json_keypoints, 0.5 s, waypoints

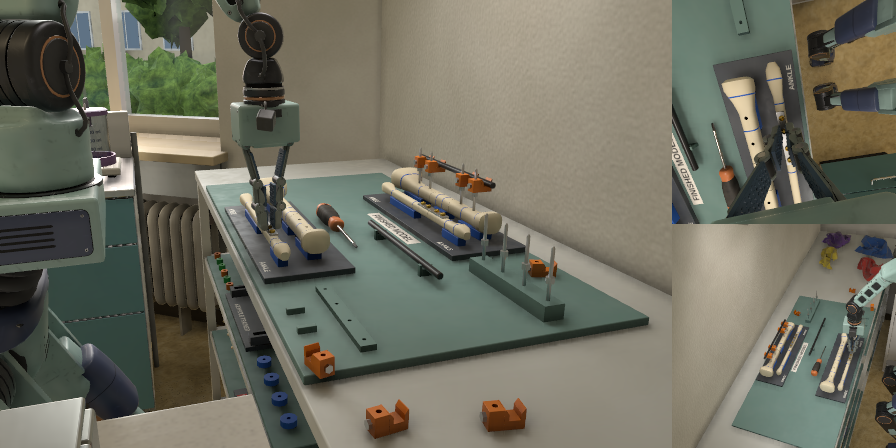R 347 89 78, 0 0 -100, -100 -6 0, 8. Base. Camera 130 -842 357, 32 90 -29, 94 -34 0
{"arm": {"points": [346.5, 88.7, 198.1, 361.0, 89.4, 78.2, 332.8, 87.9, 78.1]}, "base": [0.0, 0.0, 0.000]}

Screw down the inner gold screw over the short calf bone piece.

{"arm": {"points": [346.7, 88.6, 198.1, 360.8, 76.9, 78.2, 333.0, 100.4, 78.1]}, "base": [-0.1, 0.1, 0.000]}
